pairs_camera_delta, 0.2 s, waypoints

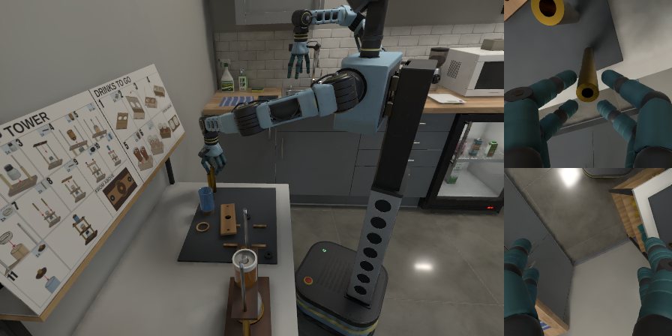R 218 -440 1220, 4 86 50, -55 44 -71, 112, tips 19 -66 131, 19 66 131, -19 66 131, -19 -66 131. L -168 8 1193, 4 87 50, -89 -19 40, 24, tips 19 21 131, 19 -19 130, -19 -19 130, -19 18 130. Base. Camera 719, -3 -86 -50

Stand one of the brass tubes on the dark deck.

R: position x=+0 y=+0 z=+0 | L: position x=-1 y=+4 z=+2 rotation rx=+0.1 ry=-0.1 rz=+0.1 grip=+8 thumb thumb_x=+0 thumb_y=+3 thumb_z=+1 index index_x=+0 index_y=-5 index_z=+1 middle middle_x=+0 middle_y=-5 middle_z=+1 ring ring_x=+0 ring_y=+5 ring_z=+1 | base forward=+0 left=+0 turn_left=+0.0
